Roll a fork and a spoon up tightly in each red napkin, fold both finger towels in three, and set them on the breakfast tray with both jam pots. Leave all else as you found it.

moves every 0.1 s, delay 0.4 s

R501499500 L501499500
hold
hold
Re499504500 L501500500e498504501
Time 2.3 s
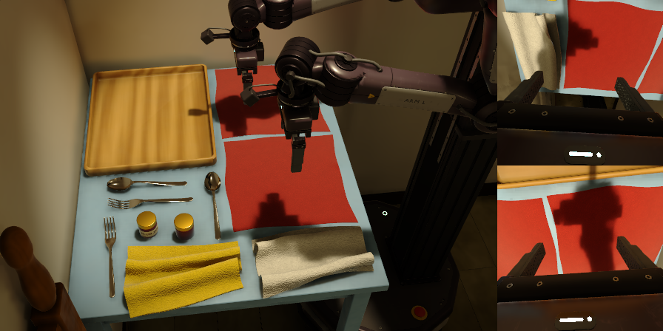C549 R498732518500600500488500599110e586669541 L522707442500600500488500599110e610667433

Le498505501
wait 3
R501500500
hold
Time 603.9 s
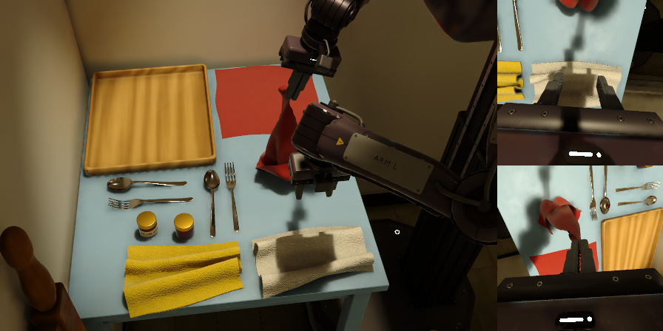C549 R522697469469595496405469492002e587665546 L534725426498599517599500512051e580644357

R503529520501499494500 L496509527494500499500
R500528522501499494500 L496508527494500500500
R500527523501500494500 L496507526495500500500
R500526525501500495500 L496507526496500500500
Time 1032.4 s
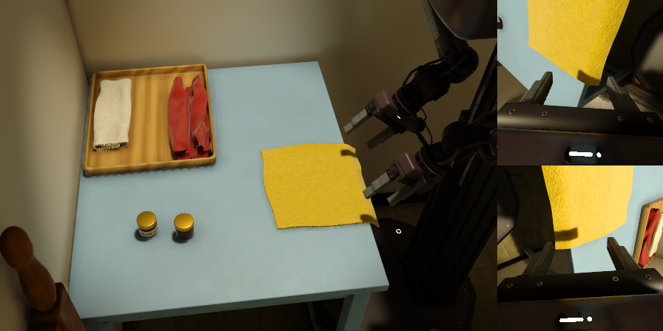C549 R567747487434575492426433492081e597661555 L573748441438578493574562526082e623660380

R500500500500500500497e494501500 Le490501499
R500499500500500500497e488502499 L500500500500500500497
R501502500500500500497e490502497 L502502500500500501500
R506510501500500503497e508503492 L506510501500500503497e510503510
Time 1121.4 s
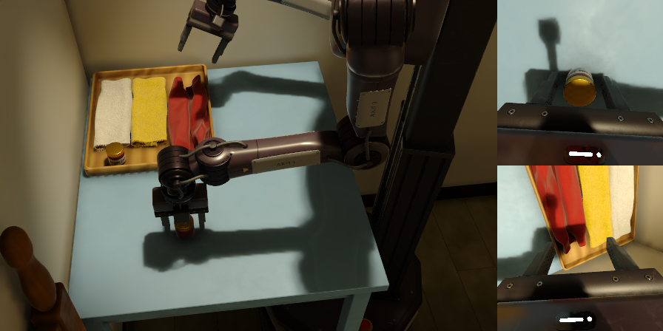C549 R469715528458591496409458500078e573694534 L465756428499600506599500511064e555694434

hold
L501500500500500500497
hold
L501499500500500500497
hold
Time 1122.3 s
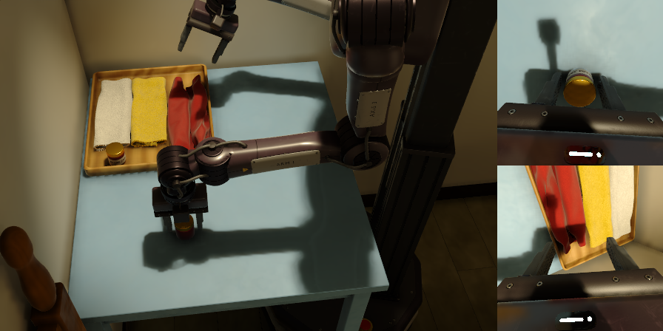C549 R469715528458591496409458500078e573694534 L465756428500600506599500511055e555694434

L500500500500500500497
hold
L501499500500500501497
hold
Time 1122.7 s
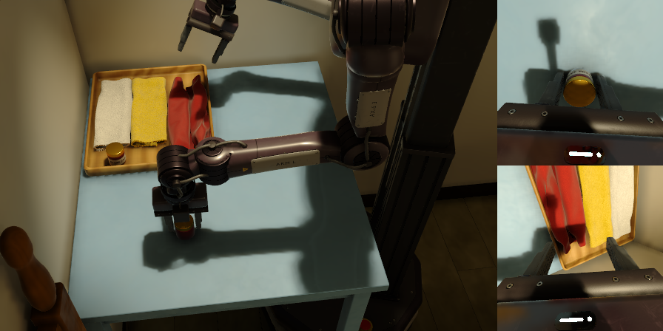C549 R469715528458591495409458500078e573694534 L465756428500600506599500511049e555694434

L501499500500500500497
hold
L501500500500500500497
hold
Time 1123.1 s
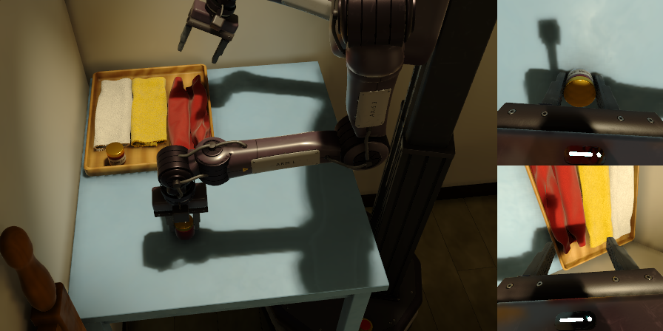C549 R469715528458591496409458500078e573694534 L465756428499600506599500511043e555694434

L501500500500500500497
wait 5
L500493501
L499486503
L497482506
L496482510
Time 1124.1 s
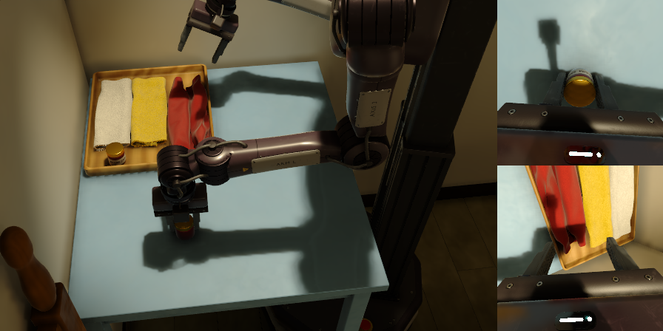C549 R469715528458591495409458500078e573694534 L465756428499600506599500511042e555694434

L493484516
L490486523
L489490526
L489493526
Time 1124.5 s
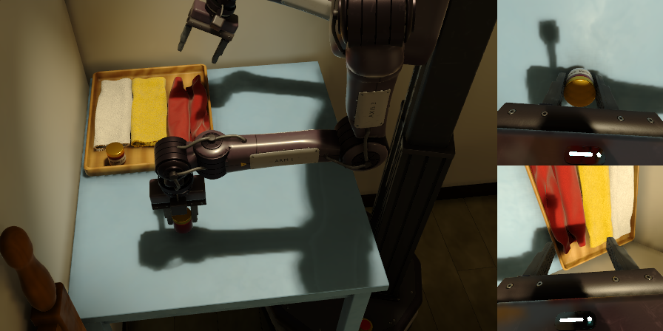C549 R469715528458591496409458500078e573694534 L464752429499600506599500511042e555694433

L490495525
L490497525
L490497525
L489497525
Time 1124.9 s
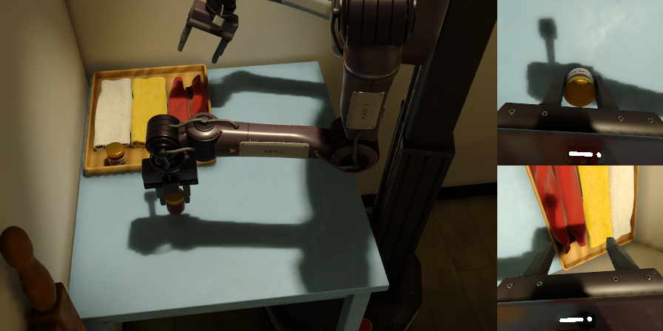C549 R469715528458591495409458500078e573694534 L459746440499600506599500511042e551694432

L489498525
L489498525
L488498525
L488498525
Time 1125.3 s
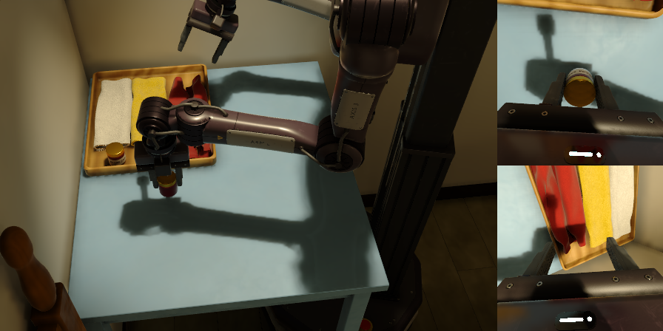C549 R469715528458591496409458500078e573694534 L454745451500600506599500511042e545694433

L489498525
L489498525
L489499526
L489500526
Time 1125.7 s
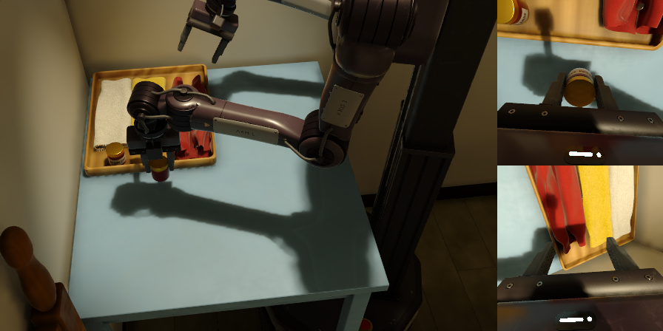C549 R469715528458591496409458500078e573694534 L450744460500600506599500512042e538693435

L488503527
L488506526
L492508518
L497510509
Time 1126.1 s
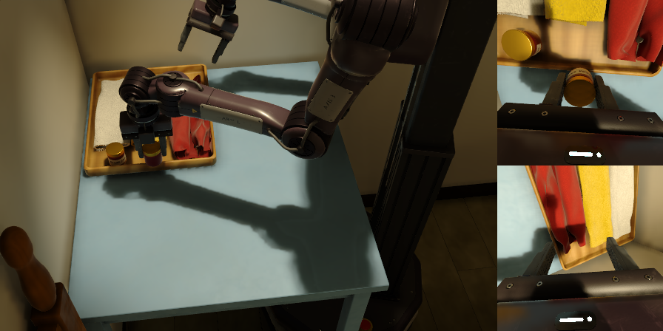C549 R469715528458591496409458500078e573694534 L443744473500600506599500511042e530691439

L500512503
L501513500
L501510499
L501507500
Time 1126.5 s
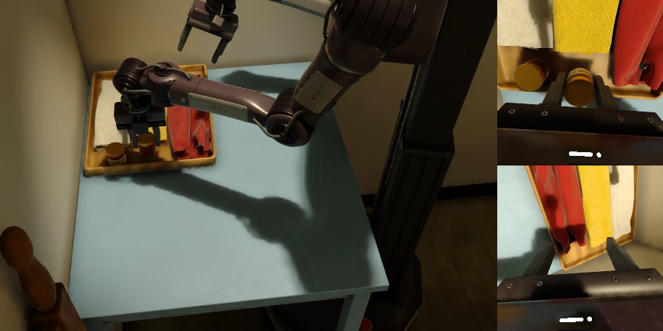C549 R469715528458591495409458500078e573694534 L439748483500600506599499511042e523688444

L501504500
L501502500
hold
hold
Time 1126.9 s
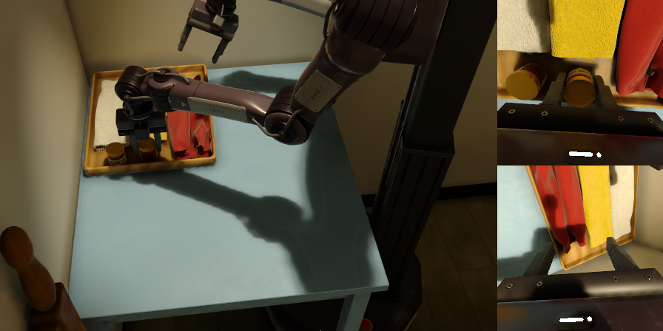C549 R469715528458591495409458500078e573694534 L439753483500600506599500511042e522687445

L501499499500500500517
hold
hold
hold
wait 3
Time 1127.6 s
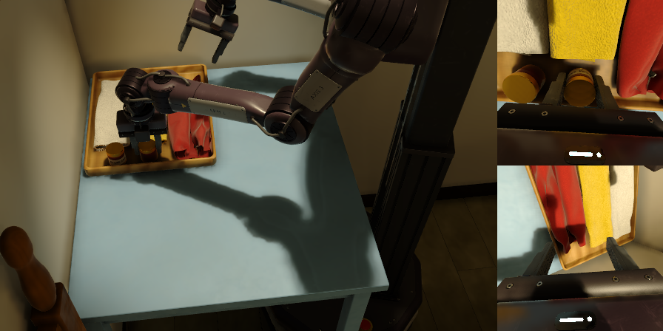C549 R469715528458591495409458500078e573694534 L439754483500600506599500511042e522687445

hold
L501497500
L501494500
L501490499
L501486498
L502481498
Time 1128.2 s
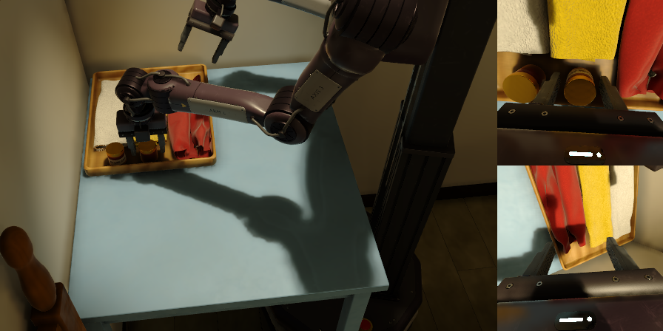C549 R469715528458591495409458500078e573694534 L439754483500600506599500511059e522687445

L503477497
L504473495
L507471493500500500504
L511474492500500501500
